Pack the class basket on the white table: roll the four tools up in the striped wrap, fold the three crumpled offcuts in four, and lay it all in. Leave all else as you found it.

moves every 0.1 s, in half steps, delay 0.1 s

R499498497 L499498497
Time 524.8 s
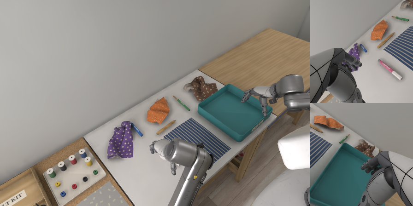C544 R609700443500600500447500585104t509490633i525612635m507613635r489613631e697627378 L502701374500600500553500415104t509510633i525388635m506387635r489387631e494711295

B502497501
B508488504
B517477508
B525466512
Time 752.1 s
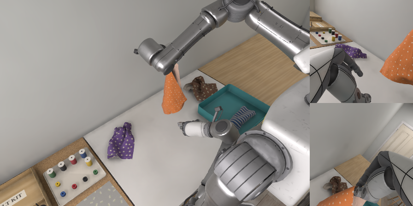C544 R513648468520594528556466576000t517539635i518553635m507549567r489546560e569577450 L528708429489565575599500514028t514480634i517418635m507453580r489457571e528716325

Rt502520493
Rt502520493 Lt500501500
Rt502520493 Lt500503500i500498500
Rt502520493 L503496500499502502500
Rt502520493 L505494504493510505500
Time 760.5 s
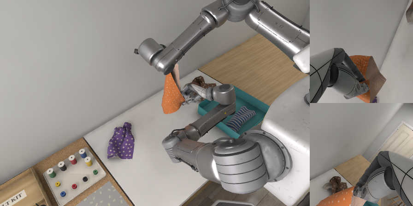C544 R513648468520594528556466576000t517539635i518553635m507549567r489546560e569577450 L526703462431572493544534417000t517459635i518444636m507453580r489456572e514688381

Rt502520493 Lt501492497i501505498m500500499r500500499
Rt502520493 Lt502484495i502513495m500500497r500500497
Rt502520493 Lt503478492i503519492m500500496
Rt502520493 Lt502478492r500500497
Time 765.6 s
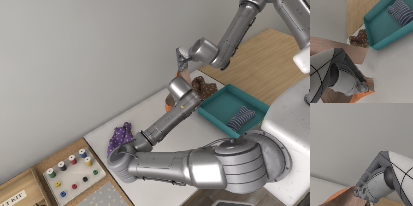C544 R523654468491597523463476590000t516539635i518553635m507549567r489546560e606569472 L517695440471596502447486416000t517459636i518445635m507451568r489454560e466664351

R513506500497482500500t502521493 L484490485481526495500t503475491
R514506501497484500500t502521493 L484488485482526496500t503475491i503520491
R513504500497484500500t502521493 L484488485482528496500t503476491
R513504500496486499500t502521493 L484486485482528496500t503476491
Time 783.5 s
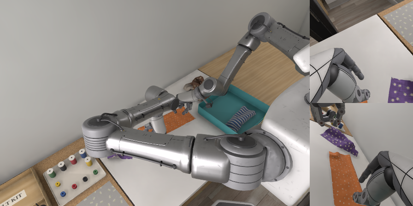C544 R520717456483598505402483506014t515530635i516572636m507547580r489544571e613617487 L480713413454586519446455571014t515471634i516428635m507453580r489456571e455630352

R478484503494472488500 L493480492496498499500
R479484504496474489500 L495482493496498499500
R485488503496480492500 L497486495497498498500
R492492501498488496500 L498492496
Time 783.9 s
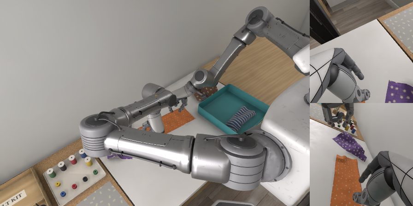C544 R516714457491600499401491487014t515530635i516572636m507547580r489544571e609612485 L479710411455588516444458571014t515471634i516428635m507453580r489456571e454627351

L500494497
hold
R503498500500500500500 L503498500
hold
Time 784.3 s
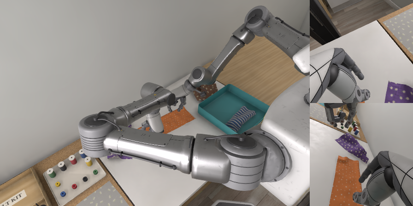C544 R516714457491600499401491486014t515530635i516572636m507547580r489544571e609612485 L479709411455588516444458571014t515471634i516428635m507453580r489456571e454627351

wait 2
L501498498
Rt499494501i500508502m499500508r500499502
Rt497481502i501520502m498507527r500499519
Rt495468500i504530500m497533548r498516546
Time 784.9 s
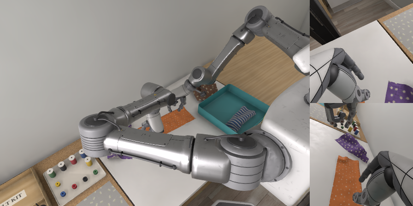C544 R516714457491600499401491486024t514523636i516581638m507547590r489542576e609612485 L479709411455588516444458571014t515471634i516428635m507453580r489456571e454627351

Rt495468497i507528498m498554546r498550556
Rt497477497i506520498m498553527r499564540
Ri505511498m503533508r501553514
Rm503518500
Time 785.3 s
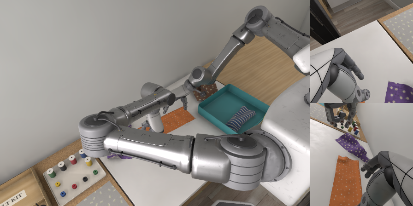C544 R516714457491600499401491486101t509491633i523611635m504604636r488602633e609612485 L479709411455588516444458571014t515471634i516428635m507453580r489456571e454627351

Rr501511498
R501500498t501504501i501500500m501497500r501498499
R500500497500498500500t501508501i500496500m500490500r500493500
R498504499498496499500t502510501i500493500m500489500r500489500
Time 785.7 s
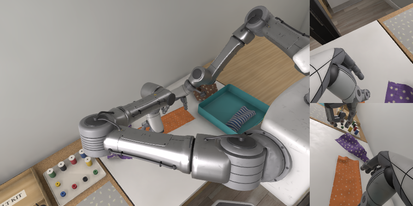C544 R515714457491600499402491485093t510496634i525606637m506604636r489605631e608612485 L479709411455588516444458571014t515471634i516428635m507453580r489456571e454627351

R496508499498494499500t502510500i500493499m500490500r500489500
R493514499498490499500t502509500m500490500r500489500
R490518500498488499500t502509500i500495499m500489500r500489500
R489520501498488499500t502510500i500493500m500489500r500495500
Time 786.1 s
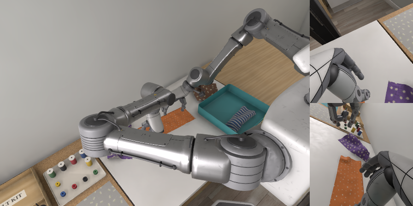C544 R514718457493600497403492479075t511506634i525600635m506593636r489593631e607616485 L479709411455588516444458571014t515471634i516428635m507453580r489456571e454627351

R487518500497486498500t502509500i500490500m500495500r500495500
R488518498497486498500t500503500i500489500m500496500r500496500
R488518498500486497500t500503500i500496500
R488520498500486497500i500496500
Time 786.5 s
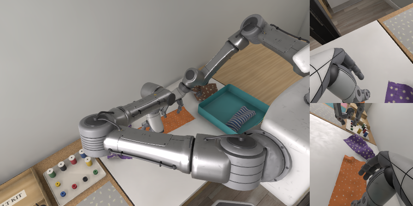C544 R511722457495600495405494469058t512513634i525588635m506587636r489588631e604621484 L479709411455588516444458571014t515471634i516428635m507453580r489456571e454627351

R487520500497488498500t500503500i500499500m500498500
R487520500497488498500t500499500i501500500m500500499
R489520501498486499500t500500499i500499500m500501500
R489520501498486499500t500501500m500501500
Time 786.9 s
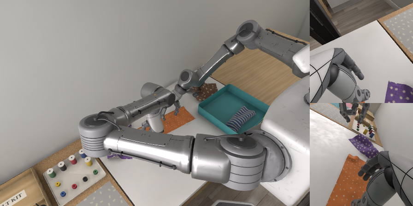C544 R508727458498600492409495460056t513514634i525588635m506586635r489587631e601627482 L479709411455588516444458571014t515471634i516428635m507453580r489456571e454627351

R489520501498486499500t500501500i500498500
R488520498500488497500
R490518500500488497500
R491518498498490499500
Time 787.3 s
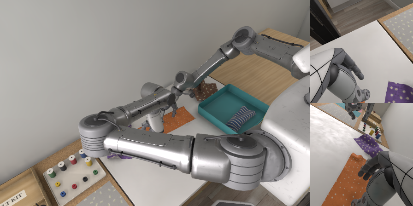C544 R505731458501600491413496451055t513515634i525586636m506586635r489587631e596632479 L479709411455588516444458571014t515471634i516428635m507453580r489456571e454627351

R496520499498494499500
R498522499
R502520501500498500500
R501518498
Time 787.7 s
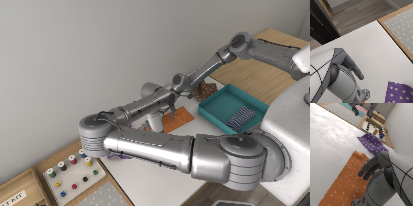C544 R504736458502600490415496448055t513515634i525586636m506586635r489587631e594637478 L479710411455588516444458571014t515471634i516428635m507453580r489456571e454627351

R501518498
R503516500
R503512500
R503508500
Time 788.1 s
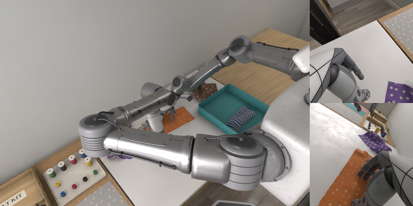C544 R504739458502600490415497448054t513516634i525586636m506586635r489587631e594640477 L479709411455588516444458571014t515471634i516428635m507453580r489456571e454627351

R503510500
hold
hold
Rt500502500i500497500m500497500r500498500
Rt501504500i500495500m500495500r500495500
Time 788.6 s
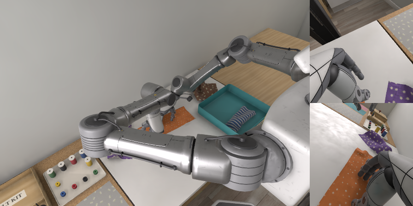C544 R504739458503600491415497448054t513516634i525586636m506586635r489587631e593640476 L479709411455588516444458571014t515471634i516428635m507453580r489456571e454627351

Ri500495500m500495500
Rt501504500i500495500m500495500r500495500
Ri500495500m500495500r500495500
Rt501504501i500495500m500495500r500495500
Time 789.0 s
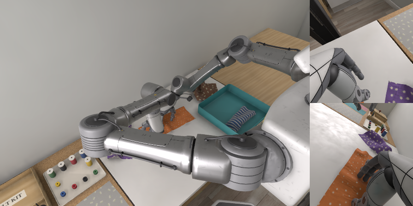C544 R504739458502600491415497448047t513517634i525580636m506581635r489581631e593640476 L479709411455588516444458571014t515471634i516428635m507453580r489456571e454627351

Ri500494500m500495500r500495500
Rt501504500i500494500m500495500r500495500
R502510497t501505500i500494500m500495500r500495500
Rt501506500i500494500m500495500r500495500
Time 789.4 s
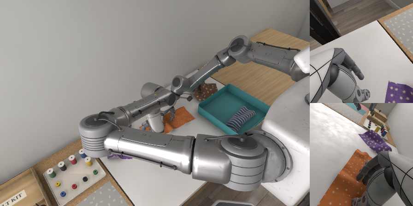C544 R504739458503600491415498448039t513518634i525573636m506575635r489575631e593640476 L479709411455588516444458571014t515471634i516428635m507453580r489456571e454627351

Ri500494500m500495500r500495500
Rt500501500i500494500m500495500r500495500
Ri500494500m500495500r500495500
Ri500494500m500495500r500495500
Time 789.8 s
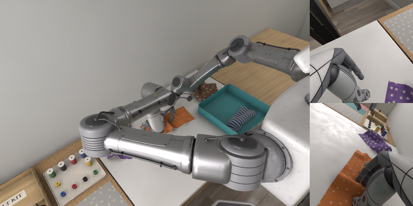C544 R504739458503600491415498448031t513519634i525564636m506568635r489568631e593640476 L479709411455588516444458571014t515471634i516428635m507453580r489456571e454627351

Ri500494500m500496500r500495500
Ri500494499m500496500r500495500
Ri500494499m500496500r500495500
Ri500494499m500496500r500495500
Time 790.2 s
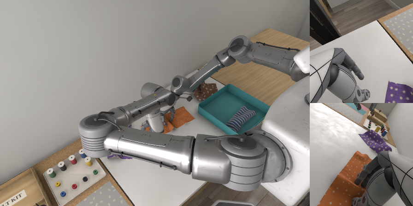C544 R504739458503600491415498448026t513519634i525558635m506563635r489562631e593640476 L479709411455588516444458571014t515471634i516428635m507453580r489456571e454627351

Ri500496500m500496500r500495500
Ri500496500m500496500r500495500
Rm500496500r500495500
Rm500496500r500495500
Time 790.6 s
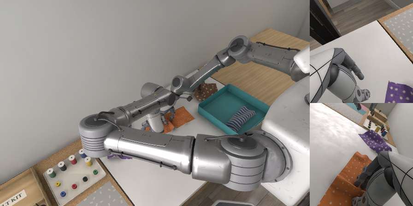C544 R504739458503600491415498448020t513519634i526553635m506558635r489556632e593640476 L479709411455588516444458571014t515471634i516428635m507453580r489456571e454627351

Rm500496500r500496500
Rm500496501
Rm500496501
Rt502516499i498495498m500500499
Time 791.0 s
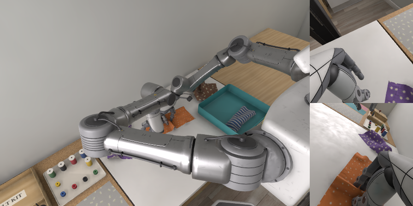C544 R504739458502600491415498448017t513519634i525552635m506552635r489552632e593640476 L479709411455588516444458571014t515471634i516428635m507453580r489456571e454627351

Rt503530494i496488495m500497498
Rt505542487i494482491m499494495
Rt504535487m499491496
Rt503531488m499491496
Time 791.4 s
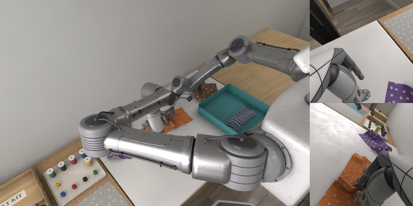C544 R504739458502600491415497448000t516533633i524547633m506551633r489552631e593640476 L479709411455588516444458571014t515471634i516428635m507453580r489456571e454627351

Rt503531488
Rt503532487m501491496
Rt503532487
Rt503532487
Rt503532487
Rt503529489i495487493m502493497
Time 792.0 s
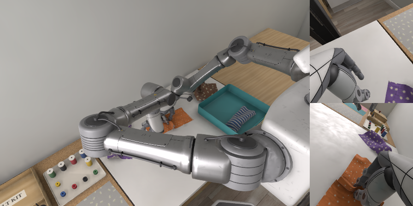C544 R504739458502600491415497448000t516534633i525548634m503549634r489550631e593640476 L479709411455588516444458571014t515471634i516428635m507453580r489456571e454627351

R504504498t502526491i496488494
R504498498t502524492i496489495m502494498
R505490497t502522493i496490495
R504478495t502522493m502494497
R501468498t502522493i497491496
R503464500t502522493i497492496
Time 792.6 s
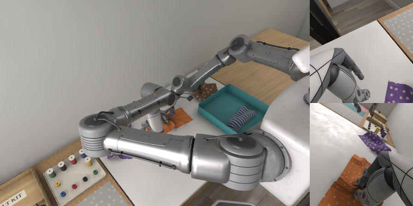C544 R504737458502600491415496448000t516533633i525547633m506551635r489551631e594637478 L479710411455588516444458571014t515471634i516428635m507453580r489456571e454627351

R504464498t502521493i496493497
R501464498t502521493m499493496
R503464500t502520493
R503464500t502519493i498490495
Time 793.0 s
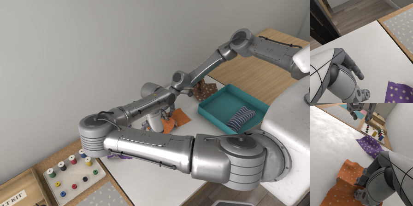C544 R504729458502600491415496448000t516535633i522550634m508551635r489551631e595631479 L479709411455588516444458571014t515471634i516428635m507453580r489456571e454627351

R503462500t502519494
R504462498t502519494
R504458498t502519494
R508456496t502519494
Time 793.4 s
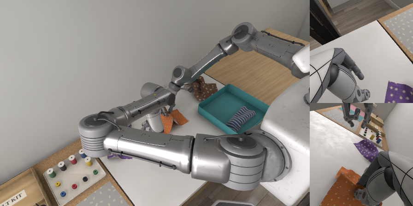C544 R505720458502600491415496448000t516535633i520550634m508551635r489551631e596624480 L479709411455588516444458571014t515471634i516428635m507453580r489456571e454627351

R508454499t502519494
R510456497t501519494
R508454496t501519494
R510454497t501518494
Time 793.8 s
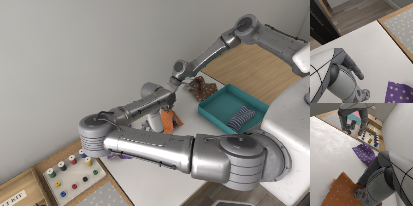C544 R506712457502600491415496448000t516535633i520551634m508551635r489551631e598615482 L479709411455588516444458571014t515471634i516428635m507453580r489456571e454627351

R512456497t501518494
R515458497t501518494
R524460496500498500500t501518494
R531464494500494500500t501518494
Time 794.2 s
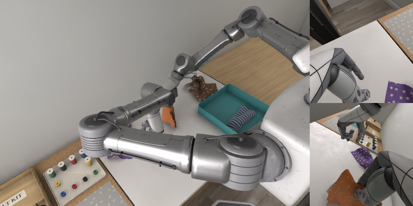C544 R508703457501600491415496448000t516535633i520551634m508551635r489551631e601607483 L479710411455588516444458571014t515471634i516428635m507453580r489456571e454627351

R538470494500492500500t501518494
R542472492498492499500t501518494
R545472492498492499500t501518494
R545472492500494500500t501518494
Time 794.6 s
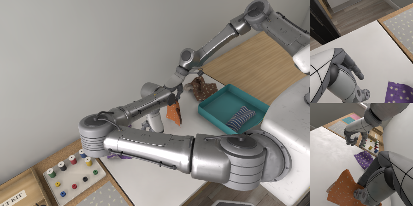C544 R517696456502600491418496443000t516535633i520551634m508551635r489551631e608602484 L479709411455588516444458571014t515471634i516428635m507453580r489456571e454627351

R545474492500494500500t501518494
R543476494498492499500t501518494
R544478496498494499500t501518494
R544480496500496500500t501518494
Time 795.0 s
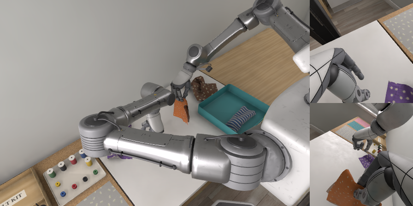C544 R526691455502600491421496439000t516535633i520551634m508551635r489551631e616597485 L479709411455588516444458571014t515471634i516428635m507453580r489456571e454627351

R545486498t501518494
R546490500t501518494
R546492503498498499500t501518494
R546494503t501518494
